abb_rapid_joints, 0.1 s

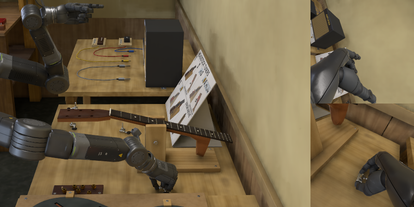R joints 88 34 -105 56 102 -30 23, 691 -222 15, -1 34 -94, 100 2 0, 10, tips 16 28 124, 16 63 125, 6 44 66, -9 41 58, -21 40 53. L joints 69 14 -17 135 -6 -107 120, 486 193 510, 88 -44 14, -46 -88 12, 72, tips 15 12 123, 15 -106 124, 6 -44 74, -10 -40 66, -21 -39 60. Torso joints 250. Base. Camera 493 -1531 865, 12 91 -39, 99 -12 2
T_ROB_R: MoveAbsJ [87.9,34.0,-105.5,55.7,102.2,-29.7,22.9], vmax, fine, tool0;
T_ROB_R: g_MoveTo 10.1;
T_ROB_R: Set_thumb [15.8,28.5,124.2];
T_ROB_R: Set_index [15.5,63.3,125.1];
T_ROB_R: Set_middle [6.4,43.7,65.6];
T_ROB_R: Set_ring [-9.5,40.9,58.2];
T_ROB_R: Set_little [-21.2,40.3,52.8];
T_ROB_L: MoveAbsJ [69.0,14.2,-16.7,134.6,-5.5,-107.3,119.8], vmax, fine, tool0;
T_ROB_L: g_MoveTo 71.9;
T_ROB_L: Set_thumb [15.1,12.3,123.0];
T_ROB_L: Set_index [15.3,-105.5,123.8];
T_ROB_L: Set_middle [6.3,-43.6,74.2];
T_ROB_L: Set_ring [-10.0,-40.2,66.4];
T_ROB_L: Set_little [-21.0,-39.2,59.6];
Set_torso [250.2];
Set_base [0.0,0.0,0.0];

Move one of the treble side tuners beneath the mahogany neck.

T_ROB_R: MoveAbsJ [88.1,34.1,-105.6,56.0,101.9,-29.7,23.3], vmax, fine, tool0;
T_ROB_R: g_MoveTo 0.0;
T_ROB_R: Set_thumb [16.5,42.9,120.5];
T_ROB_R: Set_index [17.3,50.9,121.4];
T_ROB_R: Set_middle [6.4,43.7,63.0];
T_ROB_R: Set_ring [-10.5,41.6,56.7];
T_ROB_R: Set_little [-21.1,40.8,51.8];
T_ROB_L: g_MoveTo 71.6;
T_ROB_L: Set_thumb [15.0,11.9,123.1];
T_ROB_L: Set_index [15.6,-105.6,124.2];
T_ROB_L: Set_middle [6.3,-43.6,74.1];
T_ROB_L: Set_ring [-10.1,-40.3,66.6];
T_ROB_L: Set_little [-21.6,-39.2,59.4];
